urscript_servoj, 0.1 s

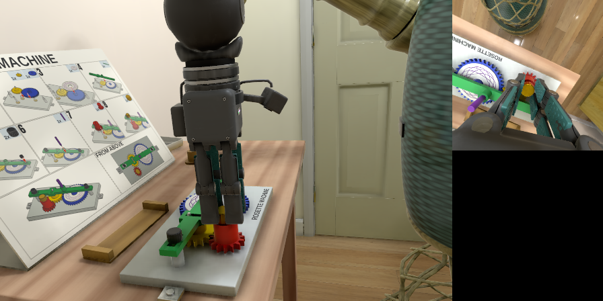R joints 125 -10 76 103 -58 -65 89, 432 350 74, 0 1 -100, -22 98 1, 21. Torso joints 438. Camera 272 726 268, 36 -89 -29, -93 -35 -8
servoj([2.1732, -0.1787, 1.3282, 1.7898, -1.0132, -1.1428, 1.5528])
rq_move(207)
set_torso([0.438])

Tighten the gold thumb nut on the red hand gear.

servoj([2.1755, -0.1794, 1.3260, 1.7894, -1.0104, -1.1404, 1.5669])
rq_move(184)
